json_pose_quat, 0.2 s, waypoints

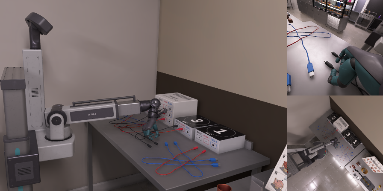R 580 -244 22, 20 -34 -92, -91 -41 -5, 9, tips 17 28 104, 18 67 105, 6 36 87, -8 31 78, -18 32 70. Base. Camera -127 -1646 683, 40 89 -24, 92 -40 3
{"arm": {"position": [0.580, -0.244, 0.022], "rotation": [0.090, 0.819, -0.537, 0.184], "gripper": 0.009, "thumb": [0.017, 0.028, 0.104], "index": [0.018, 0.067, 0.105], "middle": [0.006, 0.036, 0.087], "ring": [-0.008, 0.031, 0.078], "little": [-0.018, 0.032, 0.070]}, "base": [0.000, 0.000, 0.000]}

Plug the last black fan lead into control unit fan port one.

{"arm": {"position": [0.585, -0.255, 0.010], "rotation": [0.085, 0.820, -0.535, 0.184], "thumb": [0.017, 0.027, 0.104], "middle": [0.006, 0.036, 0.086], "ring": [-0.008, 0.031, 0.077]}}
